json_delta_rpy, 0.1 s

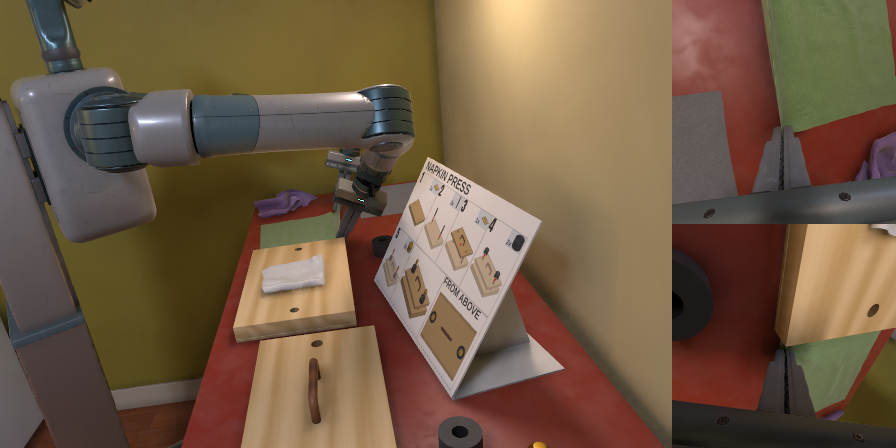R 584 -18 26, -19 52 -83, -76 46 46, 2. L 711 192 24, -36 8 -93, -80 49 35, 2. Base. Camera -74 -1126 565, 47 80 -36, 83 -54 -14

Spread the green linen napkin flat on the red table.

{"right": {"position": {"x": 0.7, "y": -1.4, "z": 0.1}, "rotation": {"roll": 0.3, "pitch": 0.5, "yaw": 0.4}, "grip": 0.00}, "left": {"position": {"x": 1.0, "y": 0.7, "z": 0.0}, "grip": 0.00}}
